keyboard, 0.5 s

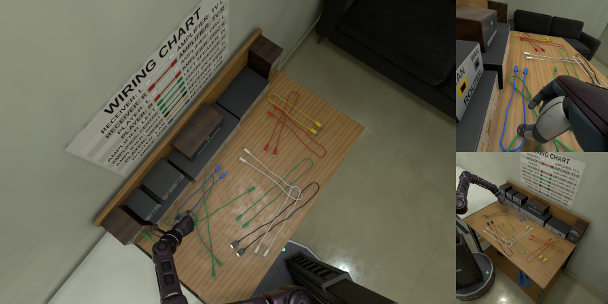R -183 1148 33, -23 87 44, 90 1 45, 16, tips 12 20 105, 13 59 105, 5 37 62, -9 34 55, -18 33 50. Base. Camera 1240, 0 97 24, 100 0 0

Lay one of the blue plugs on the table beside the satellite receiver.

> d66 f2 w57 e19
